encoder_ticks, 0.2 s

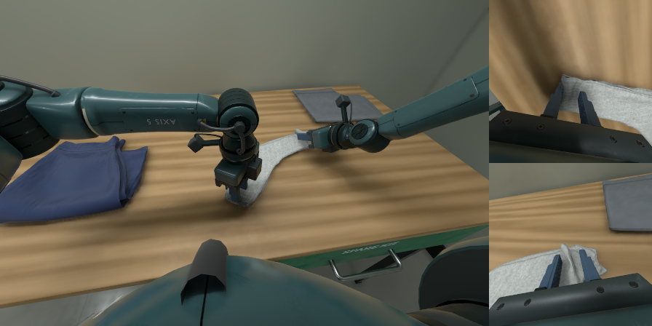R joints -48 138 9 114 159 27 147, 555 -282 826, 80 23 -55, 27 -96 0, 34. L joints 94 9 -95 101 -87 86 148, 369 -40 825, 0 0 -100, 83 -55 0, 31. Torso joints 260. Base. Head -9 46. Camera 109 -12 1189, 69 -11 -72, -15 -99 0
1507,3620,2154,3348,3857,2350,3721,34,3120,2154,972,3202,1061,3021,3735,31,260,0,0,2048,1949,2569

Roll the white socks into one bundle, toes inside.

1509,3616,2153,3348,3854,2347,3720,44,3120,2149,972,3191,1061,3022,3724,39,260,0,0,2048,1950,2567
